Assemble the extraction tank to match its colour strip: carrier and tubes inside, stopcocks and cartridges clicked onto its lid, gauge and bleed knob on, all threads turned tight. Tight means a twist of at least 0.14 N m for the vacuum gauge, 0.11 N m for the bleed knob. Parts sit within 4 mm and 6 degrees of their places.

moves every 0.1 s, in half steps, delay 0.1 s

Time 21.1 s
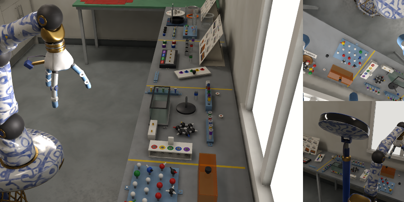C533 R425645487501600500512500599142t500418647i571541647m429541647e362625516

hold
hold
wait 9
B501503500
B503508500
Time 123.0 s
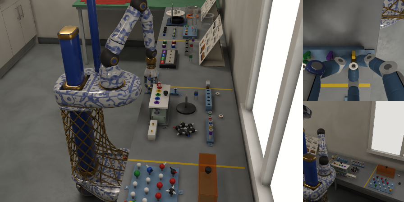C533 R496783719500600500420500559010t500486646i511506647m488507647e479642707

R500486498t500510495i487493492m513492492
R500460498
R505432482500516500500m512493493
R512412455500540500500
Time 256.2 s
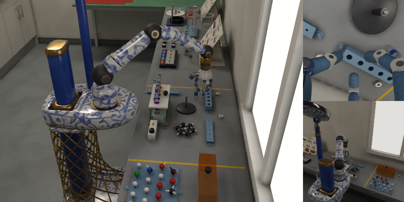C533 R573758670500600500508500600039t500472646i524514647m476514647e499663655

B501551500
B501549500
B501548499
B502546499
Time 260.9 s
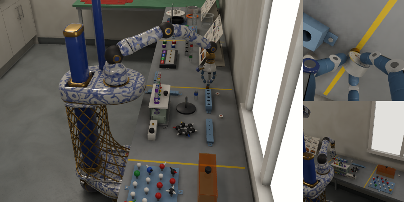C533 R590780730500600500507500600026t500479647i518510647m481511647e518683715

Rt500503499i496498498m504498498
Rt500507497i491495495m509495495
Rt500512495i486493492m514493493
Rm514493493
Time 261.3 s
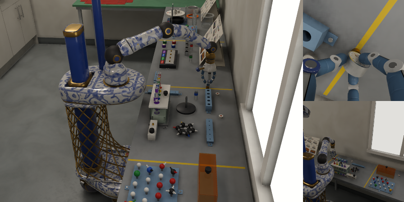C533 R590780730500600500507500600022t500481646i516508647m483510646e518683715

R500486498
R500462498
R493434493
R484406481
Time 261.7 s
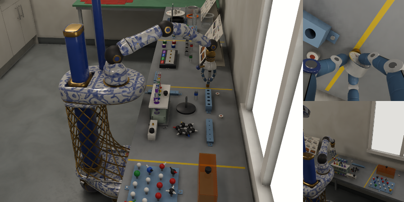C533 R590775730500600500507500600022t500481646i516509646m483510646e517681715

R469396462
R453402442e450404478
R442412426
R435424419
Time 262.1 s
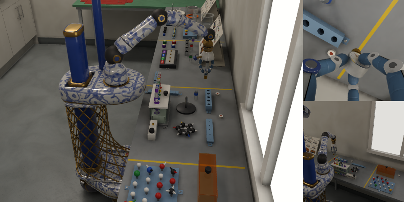C533 R582753720501600501507499600022t500481646i516509646m483510646e509662711

R431436411498502502500
R428446410
R426452406
R424456404
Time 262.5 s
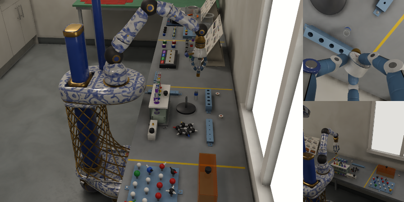C533 R565739698501600500508500600022t500481646i516509646m483510646e491641699

R424458402500502502500
R424462404
R424466402
R424468400498502502500
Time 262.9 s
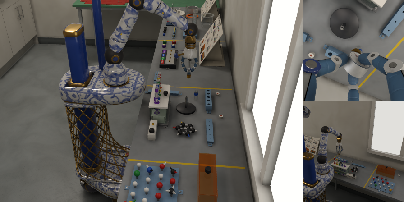C533 R550731680501600501509499600022t500481646i516509646m483510646e479633692

R424472402
R422476400
R422482400
R421490398500502502500
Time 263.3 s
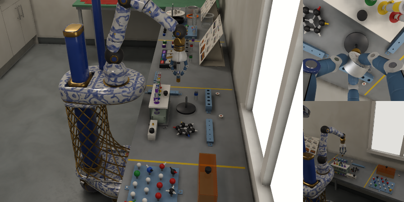C533 R532726658501600500510500599022t500481646i516509646m483510646e465627685

R421498398
R421508398
R424522404
R428540410498502502500
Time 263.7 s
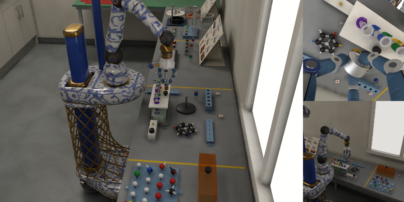C533 R515727636501600501511499599022t500481646i516509646m483510646e458626680

R437558419e539510481
R451572436
R464584453
R475596466498502500500
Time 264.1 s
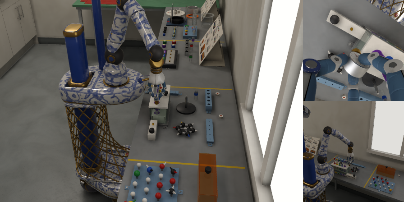C533 R502740620500600501512499599022t500481646i516509646m483510646e465628675

R484590479
R491566491
R496540498
hold
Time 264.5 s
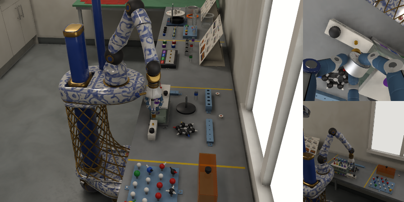C533 R499757616500600500513500599022t500481646i516509646m483510646e477634667

R500504500
hold
hold
R498508500502496500500
R494520498502494500500
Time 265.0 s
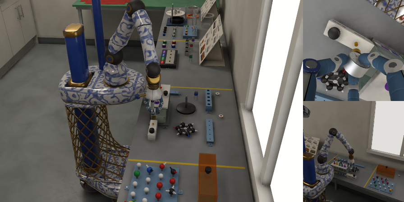C533 R499759616500600500513500599022t500481646i516509646m483510646e478635666

R496524496500496500500
R498524500500498500500
R500522500
R500520500
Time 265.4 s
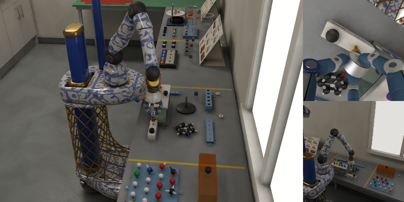C533 R498764616500600501509499600022t500481646i516509646m483510646e480637663

R500514500
R500508500
R500506500e493500489
R500506500e491500487
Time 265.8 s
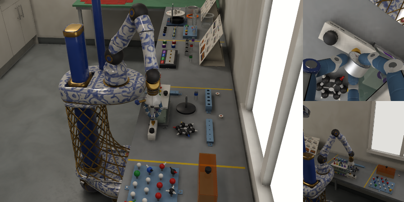C533 R498767616500600501510499600022t500481646i516509646m483510646e481639660

R500504500e495500490
R500504500e497502492
R500504500
hold
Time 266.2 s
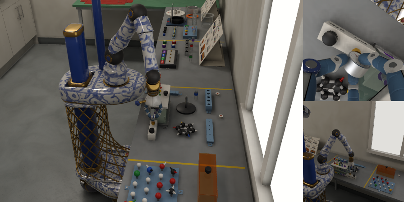C533 R498768616500600501510499600022t500481646i516508646m483510646e480639658

hold
hold
R500502500
R500504500
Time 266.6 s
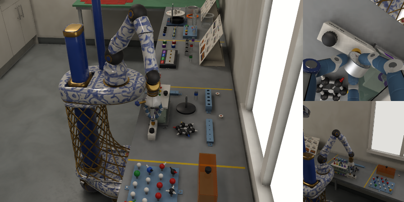C533 R498769616500600501510499600022t500481646i516508646m483510646e480639658

R500504500
R500504500502504500500
R500502498512526499500i485494493m513494494
R498502496522550500500
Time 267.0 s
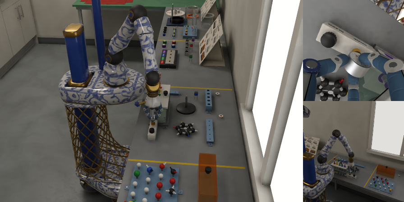C533 R498770616500600501511499599021t500482646i517508647m484509646e481639657

R498504494526560502500
R498504496527560506500
R498504498529560508500
R498504498529562510500
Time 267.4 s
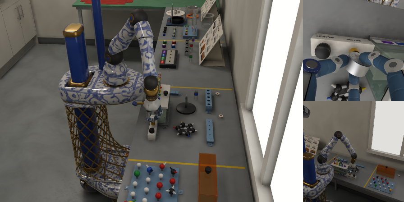C533 R497770616502598519550483585020t500484645i518509647m485510646e482643651

R498504498529560512500t500506498i482495491m511493494
R500504500529562516500e521536468
R500504502522578524500
R500502506513592535500t500505499i480497491m509493495
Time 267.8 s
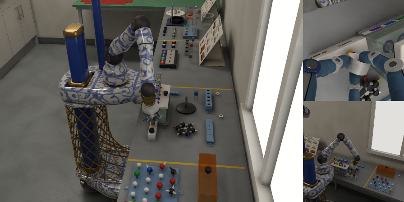C533 R496770616507593537583474549020t500484644i519508648m486510645e485650644

R503500508511598539500
R505500508511600539500i478500490m507492496e530514518
R504498506511600539500
R506498503511598541500i477502489m509495496
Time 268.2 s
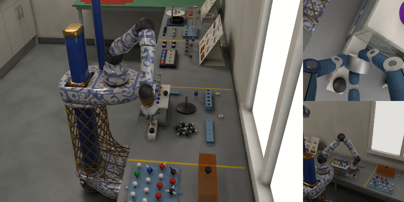C533 R496770617510592539598499479021t500482646i521505648m486508644e491652647

R506498502511600541500
R508498499511600539500
R508498497513600539500e531520515
R506500496513600539500t501508496i481501492m513499495e534524517
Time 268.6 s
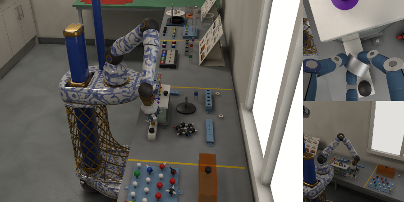C533 R497770619512591539545530416021t500481647i517506646m482505645e498655652

R503500494511602539500
R503500494511600539500
R503500492513600539500i484501494m515499494
R501500492515600541500e527526510
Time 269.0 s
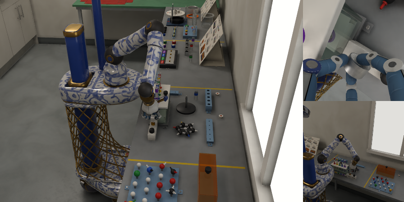C533 R499770619514591538476541412019t500482646i514505644m481506646e502658654

R499500492515600541500t501506497i486502495m518497492e529528512
R499502492515600541500e525528510
R497504492515600539500i486504496m517496492e521528506
R497504492515600539500e521528508
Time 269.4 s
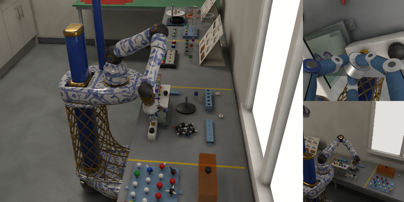C533 R500769618517591538414532461019t500483645i514504643m480510648e508664656

R498504494517600541500e521528506
R496506494519600541500
R494506497519600539500t500503499m519492490
R494506498519598539500e516530503
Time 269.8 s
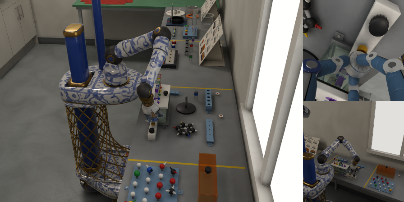C533 R500770616519591535410502544020t500486643i514506645m479513649e512670658

R492506499521598538500
R494504500523600536500e516532501
R494504502523600536500
R494504502521592532500
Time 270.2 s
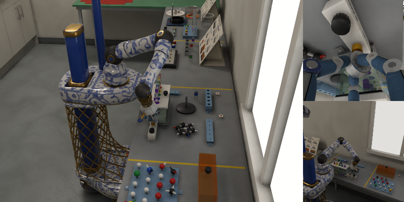C533 R498771615521592534468473591020t500485644i515506645m480513648e515676659

R498502502514558521500t500501500m519490489
hold
R502502504
Rt500501501m517490491
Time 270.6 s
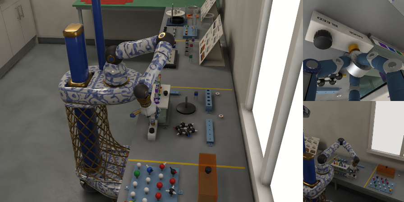C533 R497771615521592534505464593019t500486643i515507646m482513646e516677659

Ri490498496m513492494
Rt500501500i496501499m504497498
Rt500500499i500501500m500501500
Rt500499499i501501500m499501500
Rt500498500i501501500m498502500
Rt500497500i502502500m498502500
Rt500493501i506505500m495503500
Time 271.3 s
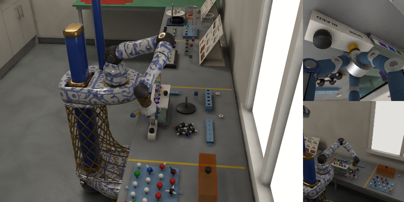C533 R498771615521591534505464593024t500483643i518507646m480514647e516677659

Rt500489502i508508500m495502500
Rt500489503m497500500
Rt500494502i503503500m498499500
R498498498
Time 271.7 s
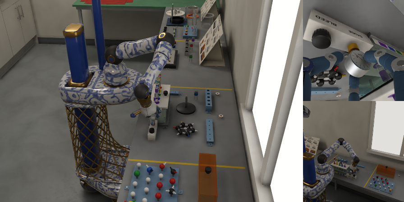C533 R498771615521591535504464593041t500472646i525514646m476515647e516677659

R496484494
R493468489
R493462487
R493464489500494498500e492486499
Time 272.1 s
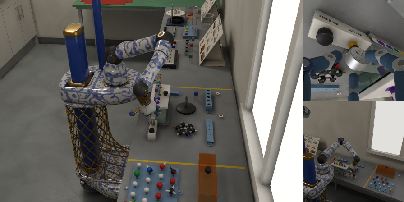C533 R497766614521591535504464593042t500471646i526514646m475514647e515675659

R498478494493460485500e492484499
R504490498484424471500e488478497
R504498500481408467500e486476497
R504500502481406467500
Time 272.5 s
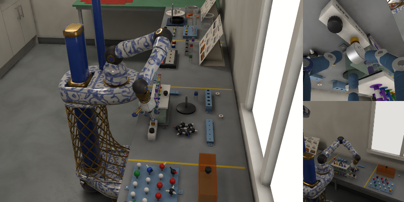C533 R496762613520591535455477586042t500471646i526514646m475514647e512669658

R504498502481406465500e484476497
R504496502483406465500
R504498504483406465500
R502498504483406463500e482476495
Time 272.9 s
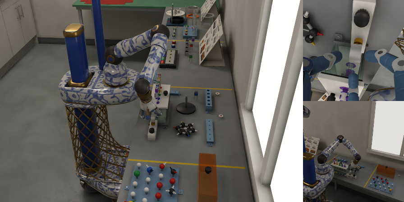C533 R497762613518591536410501543042t500471646i526514646m475514647e509665657

R500498504485406463500
R500498504485404463500
R500498504485404463500
R498498504485406463500e479478494
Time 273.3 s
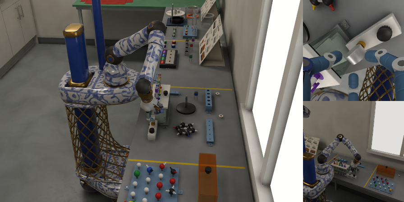C533 R498762614517591538409529471042t500471646i526514646m475514647e504660656

R498500502485406463500
R498500502485406463500
R498498502487406463500
R496498500487404463500e477484488
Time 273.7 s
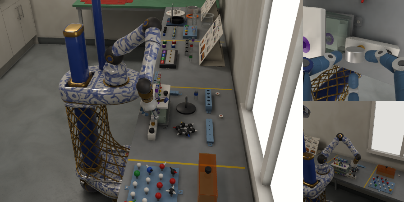C533 R497762614515591538461540417042t500471646i526514646m475514647e499654654

R496500498489406463500
R498502500489406463500
R498500498489406463500
R498500498489406463500e477490488
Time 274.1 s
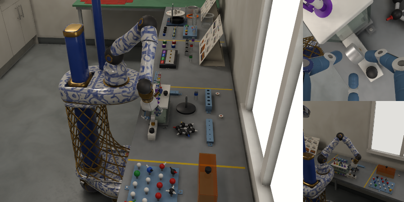C533 R496762614512591539537532413042t500471646i526514646m475514647e493651651

R500500496489406461500
R500500496491404461500
R498500496491406463500
R500502496491406463500e483494485
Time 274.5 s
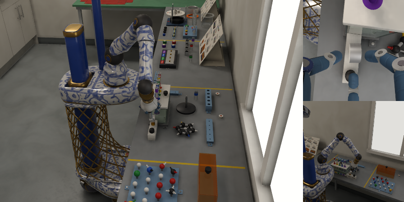C533 R496762613510591539595503469042t500471646i526514646m475514647e486648647

R502502496493406462500
R502502496493406462500
R502500496493406460500
R504500498493406460500
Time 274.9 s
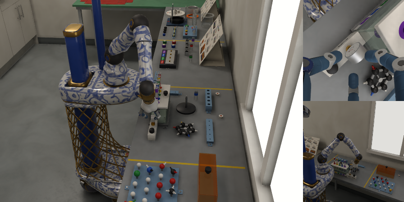C533 R496762613508591540592478532042t500471646i526514646m475514647e482647644

R506500498495406460500e483500487
R506500498495406460500
R504500498495406460500
R504502500495412464500
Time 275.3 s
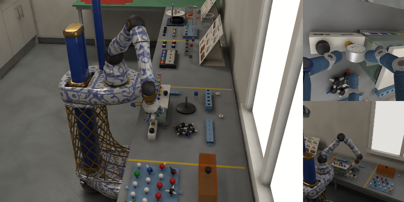C533 R497762612506591540529460587042t500471646i526514646m475514647e476647640

R505516508498448478500e480504482
R503530514499482492500e482508477
R501532514e486508479
R501528514e489508483
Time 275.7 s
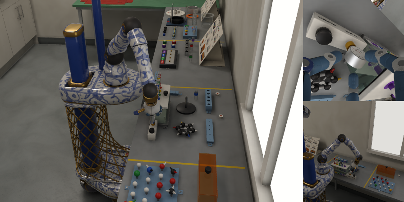C533 R498767614504591541503459591042t500471646i526514646m475514647e474648637

R501520510e491508487
R500514506e493506491
R500508504
hold
